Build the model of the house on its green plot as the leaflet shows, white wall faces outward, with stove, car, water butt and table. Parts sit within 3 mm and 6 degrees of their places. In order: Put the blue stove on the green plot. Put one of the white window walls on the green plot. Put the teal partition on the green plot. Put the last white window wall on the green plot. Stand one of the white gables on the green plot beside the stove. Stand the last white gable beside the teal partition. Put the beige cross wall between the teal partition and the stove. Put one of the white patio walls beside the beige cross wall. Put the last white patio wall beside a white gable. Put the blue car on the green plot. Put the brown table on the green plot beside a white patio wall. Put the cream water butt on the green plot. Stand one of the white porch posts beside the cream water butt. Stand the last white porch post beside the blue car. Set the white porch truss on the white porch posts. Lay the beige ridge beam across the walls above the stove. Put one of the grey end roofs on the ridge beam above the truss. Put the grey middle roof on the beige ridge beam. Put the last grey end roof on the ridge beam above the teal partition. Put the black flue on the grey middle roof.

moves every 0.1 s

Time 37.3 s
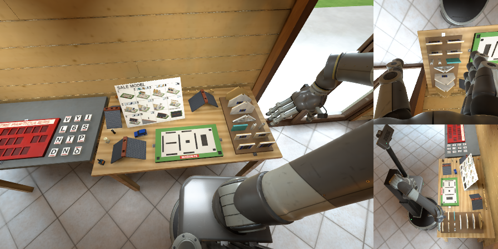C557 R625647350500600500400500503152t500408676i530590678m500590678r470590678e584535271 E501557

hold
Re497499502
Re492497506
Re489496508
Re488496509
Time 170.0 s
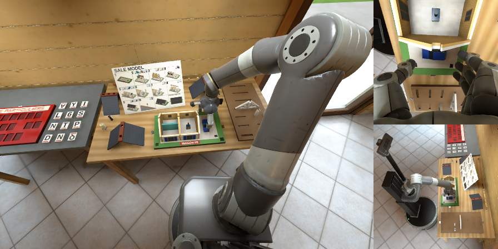C557 R532679376500600503491497600097t500438676i530560678m500559678r470559678e561542310 E501557

R500451500
R500452500e497484472
R500464500
R501479500
R500490501
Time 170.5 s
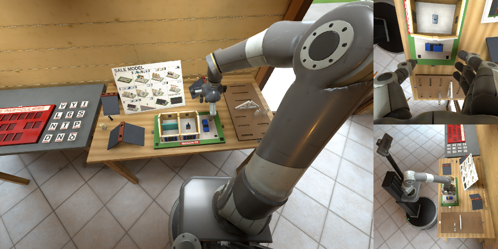C557 R532659376500600503491497600097t500438676i530560678m500559678r470559678e559534297 E501557

hold
hold
hold
B500500502
B500500508
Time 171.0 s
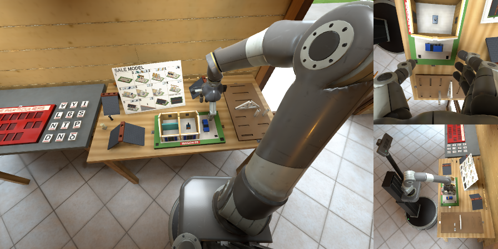C557 R532659376500600503491497600097t500438676i530560678m500559678r470559678e559534297 E501557

B500500517
B500500526
R499500500 B500500534
B500500542
B500500550
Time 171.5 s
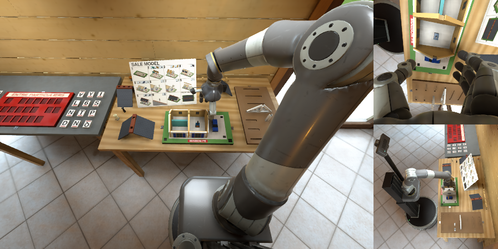C557 R532659376500600503491497600097t500438676i530560678m500559678r470559678e559535297 E501557

B500500556
R499500500 B500500562
B500500567
B500500572
B500500576
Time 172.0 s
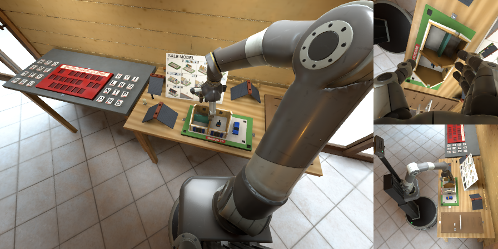C557 R532659376500600503491497600097t500438676i530560678m500559678r470559678e559535297 E501557

R500499499500499500500 B500500578
B500500579
R500500500 B500500579
B500500579
B500500578
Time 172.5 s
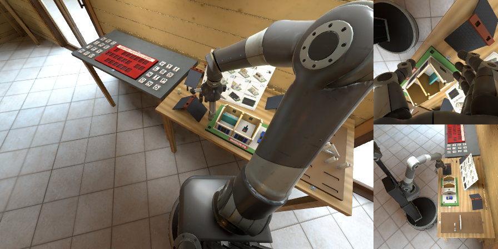C557 R531659376500600503490497599097t500438676i530560678m500559678r470559678e561535297 E501557

B500500575
B500500571
B500500567
B500500563
B500500557
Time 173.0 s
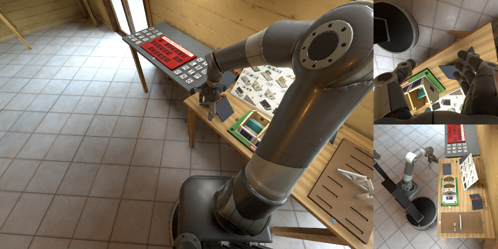C557 R532659376500600503490497599097t500438676i530560678m500559678r470559678e560535297 E501557

B500500549
R501500500 B500500542
B500500534
B500500526
R501500500 B500500517
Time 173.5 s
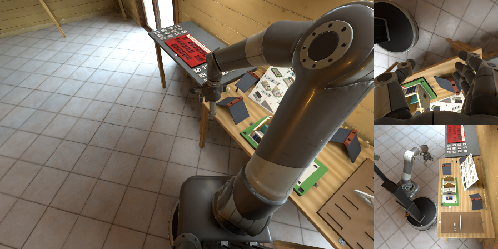C557 R532659376500600503490497599097t500438676i530560678m500559678r470559678e559535297 E501557

R502500500500501500500 B500500509
B503500502
B511500497
B522500495
B532500493
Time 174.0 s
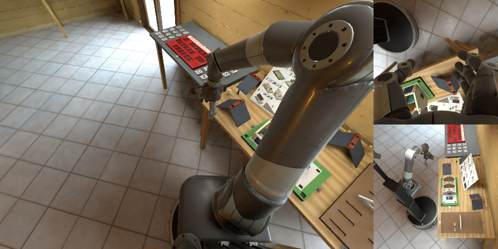C557 R532659376501600503491497600097t500438676i530560678m500559678r470559678e559534298 E501557

B541500491
B549500489
B556499488
B561499487
B564499488
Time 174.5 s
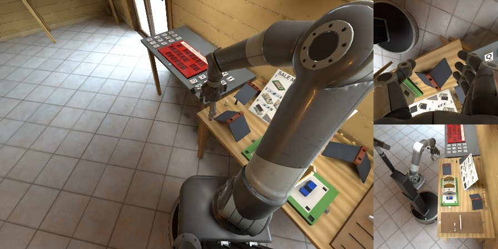C557 R532659376500600503491497600097t500438676i530560678m500559678r470559678e559534294 E501557

B565499487
B565499487
B562499488
B557499489
B551500491
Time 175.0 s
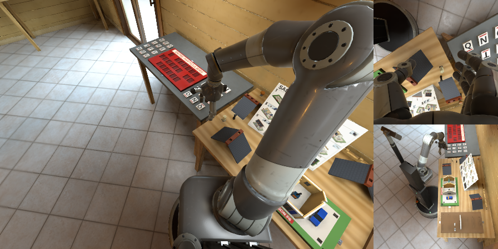C557 R532659376500600503491497600097t500438676i530560678m500559678r470559678e559535297 E501557

B544500492
B534500492
B524500494
B514500497
hold
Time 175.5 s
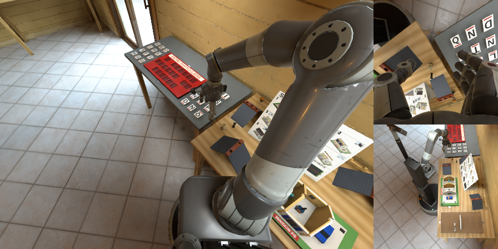C557 R532659376500600502491498600097t500438676i530560678m500559678r470559678e559535297 E501557

hold
hold
hold
hold
hold
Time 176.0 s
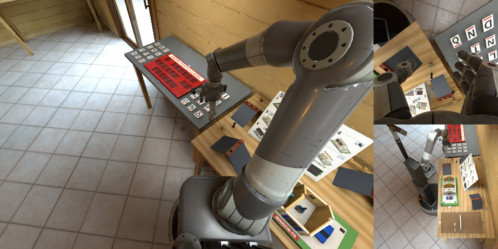C557 R532659376500600503491497600097t500438676i530560678m500559678r470559678e559535297 E501557

hold
E489500
E467500
E437500
E406500
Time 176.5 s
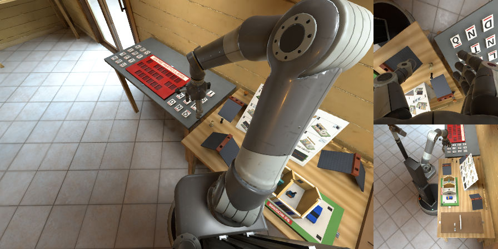C557 R514659379500600503479497598097t500438676i530560678m500559678r470559678e550535304 E494557

E379500
E359500
E348500
E347500
E355500
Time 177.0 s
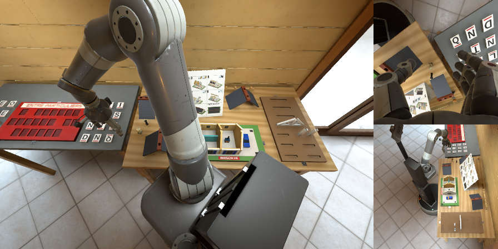C557 R408659347498600502418497557097t500438676i530560678m500559678r470559678e486535317 E451557

E373500
E398500
E430500
hold
hold
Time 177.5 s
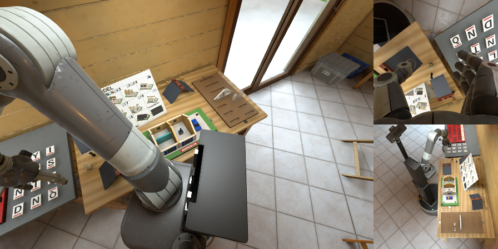C557 R361659282497600501400497507097t500438676i530560678m500559678r470559678e443535297 E420557

hold
hold
hold
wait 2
R498496507500499500500t500507500i500494500m500494500r500494500
R494493516500498500500t500512500i500489500m500489500r500488500
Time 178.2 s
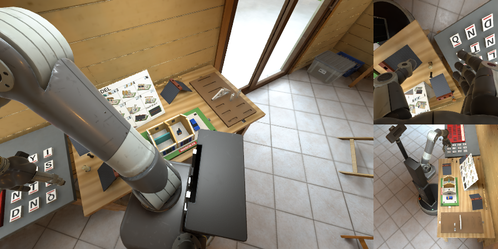C557 R360658283497600501400497505092t500441676i530557678m500556678r470557678e443534297 E420557

R489493531501497501500i500489500m500489500r500488500
R484494545501495501500t500508500i500495500m500495500r500495500
R481496554501494501500i500496500m500496500r500496500
R480497557502494502500t500501500i500499500m500499500r500499500
R480498557502494502500t500504500i500496500m500496500r500496500
